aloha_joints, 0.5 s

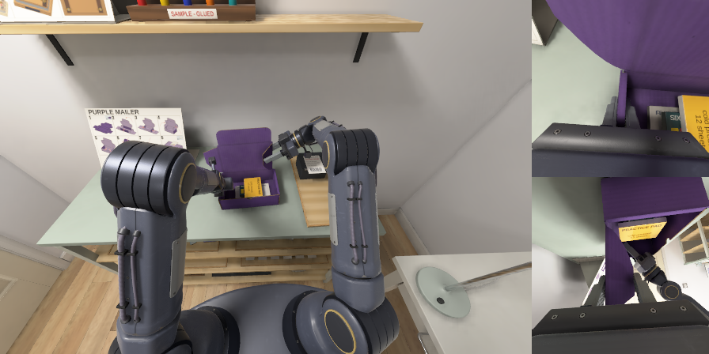R joints -15 50 -36 65 66 88 67, 595 -82 1002, 0 87 -50, -100 2 3, 44. L joints -44 46 -41 107 24 4 -10, 570 114 867, 59 -2 -81, -2 -100 1, 9. Torso joints 457. Base. Camera 52 -10 1470, 67 -8 -74, -12 -99 0
[-0.768, 0.806, -0.720, 1.864, 0.411, 0.078, -0.174, 0.08, -0.256, 0.871, -0.627, 1.141, 1.144, 1.543, 1.162, 0.40, 0.457, 0.000, 0.000, 0.000]

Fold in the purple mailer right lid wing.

[-0.785, 0.814, -0.737, 1.862, 0.413, 0.084, -0.168, 0.06, -0.263, 0.873, -0.623, 1.139, 1.144, 1.539, 1.170, 0.40, 0.457, 0.000, 0.000, 0.000]
